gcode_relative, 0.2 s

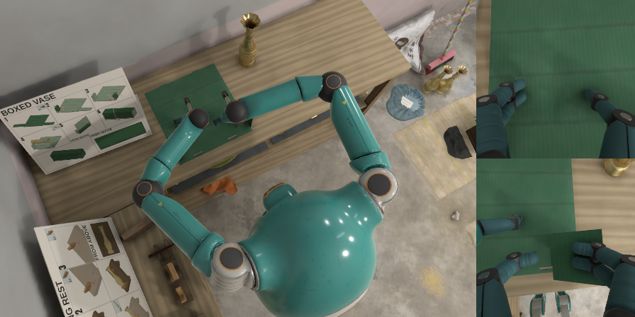R 532 -21 92, 37 -11 -92, -1 -99 11, 46, tips 0 -32 129, 12 31 130, -12 31 130. L 613 111 22, 43 0 -90, -10 -99 -5, 92, tips 0 55 146, 12 -54 147, -12 -54 147. Base. Camera 33 247 1325, 26 -16 -95, -47 -88 3

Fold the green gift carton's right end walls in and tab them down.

T1 G91 G1 X-0.7 Y0.5 Z-13.5 A-1.3 B-0.6 C0.0 S46.1
T2 G91 G1 X0.0 Y0.0 Z0.0 A0.0 B0.0 C0.0 S97.7
